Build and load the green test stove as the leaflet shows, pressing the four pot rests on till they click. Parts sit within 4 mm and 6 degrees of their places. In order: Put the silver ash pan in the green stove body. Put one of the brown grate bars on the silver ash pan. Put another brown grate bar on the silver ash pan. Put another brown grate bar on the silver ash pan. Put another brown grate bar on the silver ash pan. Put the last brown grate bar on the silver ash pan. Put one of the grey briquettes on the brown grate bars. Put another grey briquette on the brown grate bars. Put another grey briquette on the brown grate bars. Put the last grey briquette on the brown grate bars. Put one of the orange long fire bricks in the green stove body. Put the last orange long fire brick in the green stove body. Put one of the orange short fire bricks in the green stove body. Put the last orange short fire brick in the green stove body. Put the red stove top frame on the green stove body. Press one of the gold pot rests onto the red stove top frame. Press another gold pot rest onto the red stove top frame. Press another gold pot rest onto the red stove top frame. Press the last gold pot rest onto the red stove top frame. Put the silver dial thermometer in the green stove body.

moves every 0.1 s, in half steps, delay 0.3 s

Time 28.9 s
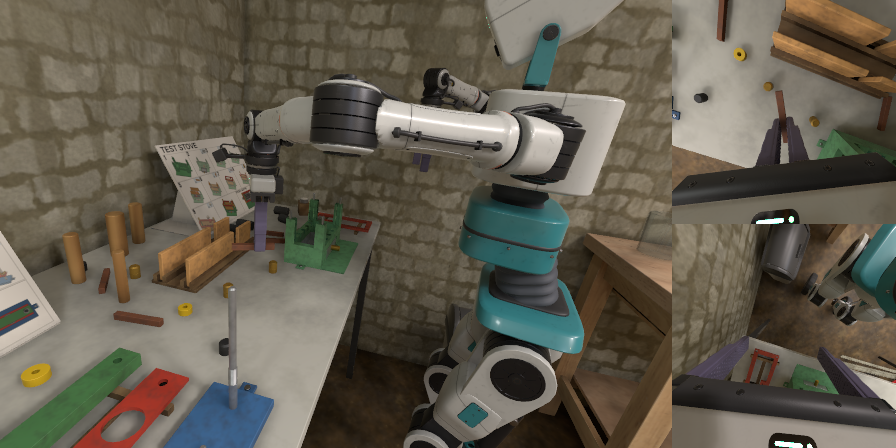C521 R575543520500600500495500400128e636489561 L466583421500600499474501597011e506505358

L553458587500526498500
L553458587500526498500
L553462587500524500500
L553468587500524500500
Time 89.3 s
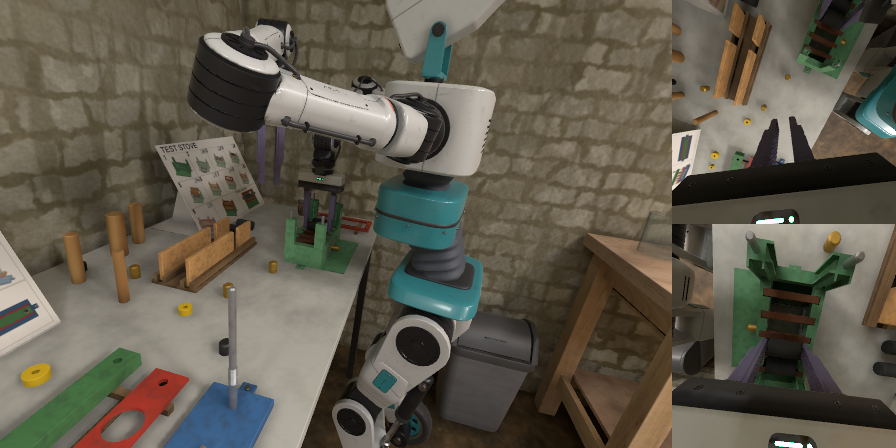C521 R496592486500600500403500523069e523489546 L470543419500600500596500529020e473499348

R500450500 L499502504
R502432502 L491510521502504502500
R505424507 L482520545502508502500
R516426528 L473532568504512501500
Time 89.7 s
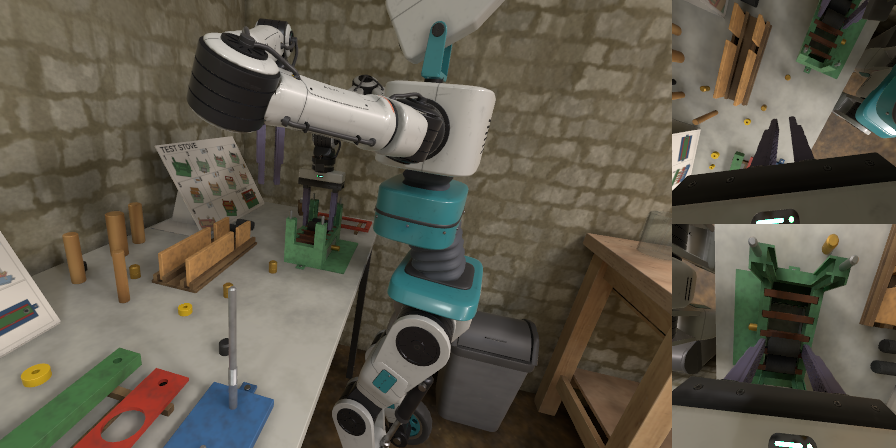C521 R496589486500600500403500523068e524488546 L470543419500600500596500529020e473499348

R527434551e556462543 L465540584506514501500
R537444565e570468553 L464542592506514501500
R545452574e581480559 L462544592506514501500
R545456578 L462544592508516503500
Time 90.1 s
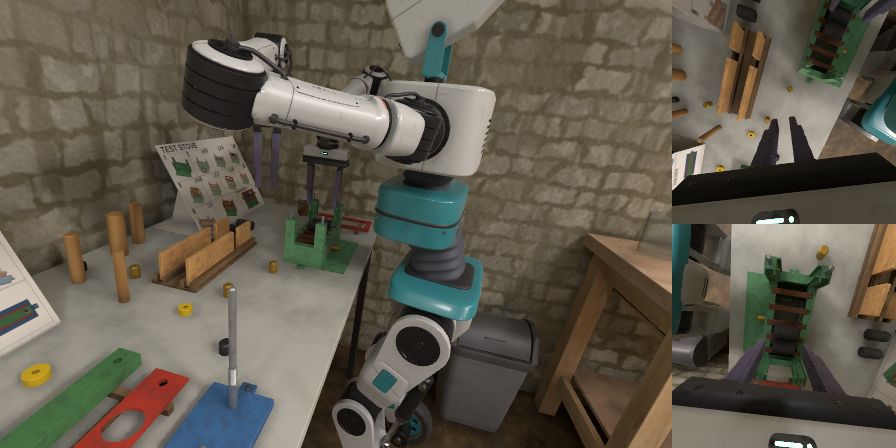C521 R499573490499600500403500523068e530480551 L466549431499600502598500522020e468499355

R545456578 L463542594508516503500
R547456578 L463542594508516501500
R547456578 L462544592508514501500
R545456578502500498500 L462544592508514503500
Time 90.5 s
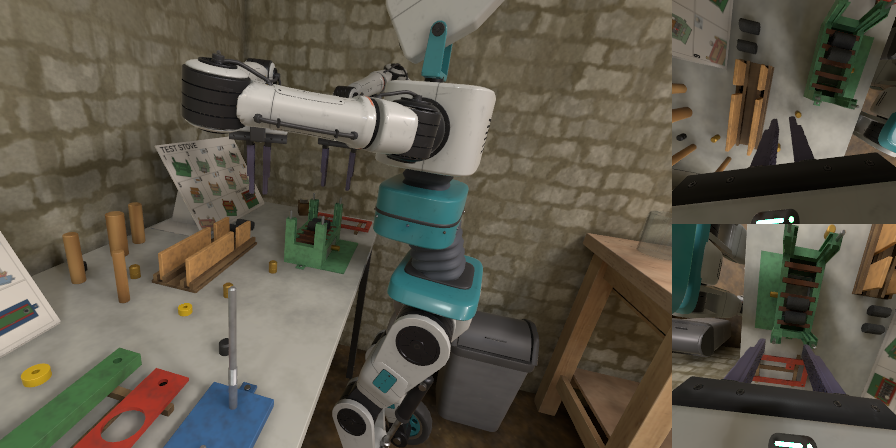C521 R507563504499600499403499523068e549475564 L459557448500600506599500512020e461502370

R545456578e594516525 L462542592508516503500
R543456577e592520519 L462542592508516501500e497516577
R541460573e581526515 L462542592508514501500
R532468558 L463542594508514501500
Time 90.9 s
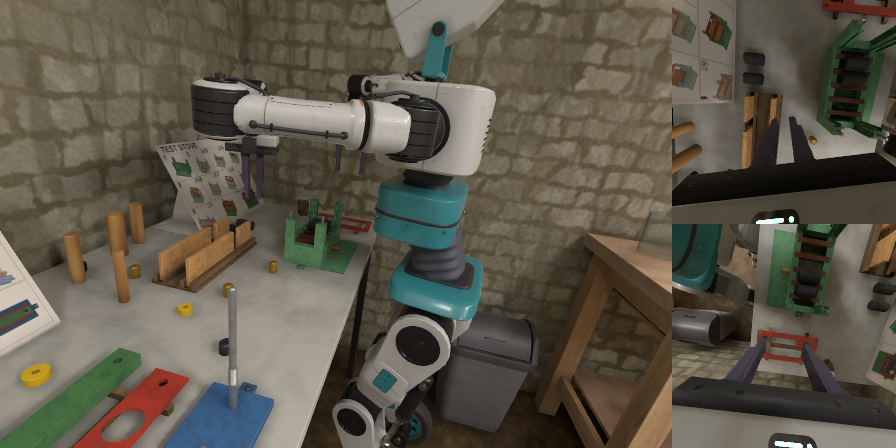C521 R518552523499600499403499523068e571478574 L450568471501599511600499499020e457507387

R524478541 L462544592506516501500
R511490521 L461542592508516501500
L464544590508514501500
L472548571506510501500
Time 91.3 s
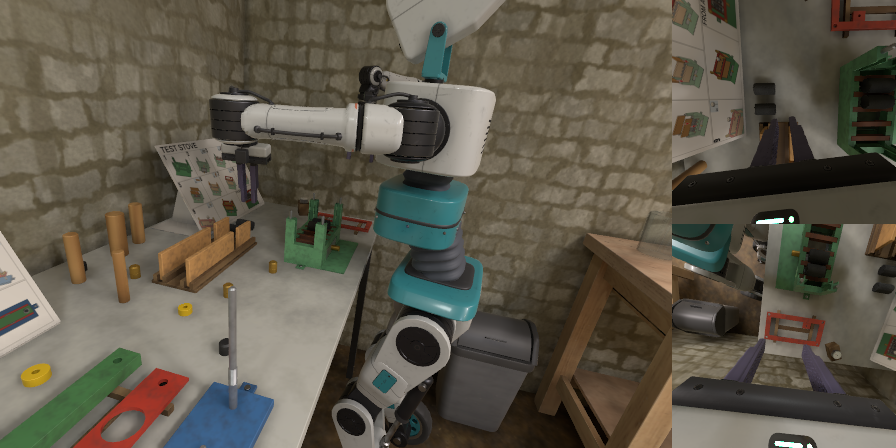C521 R527544537499600499403500523068e589483578 L442578492503599516599499488020e457512405

L481552549504508501540
L487548524504504501540
L495542509502500502540
R500498500 L496526501502500502540
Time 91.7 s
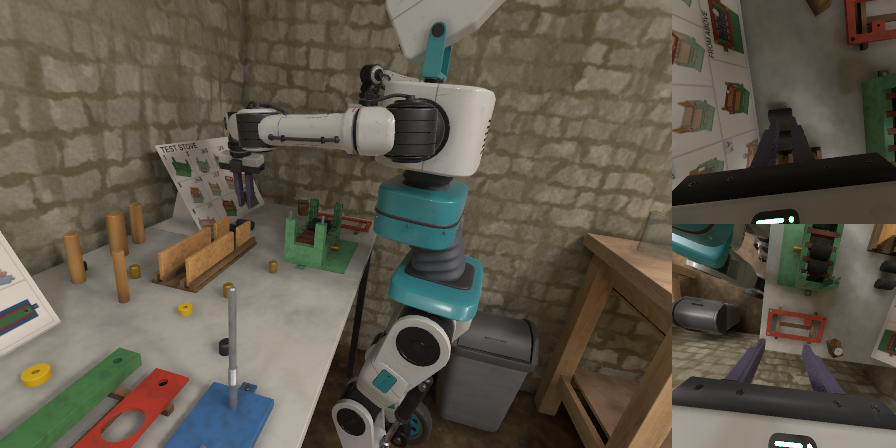C521 R528543539500600500403500523068e591484578 L435588509505598519598499478020e463517426

L498508500500500502540
L498500500500500502531
hold
hold
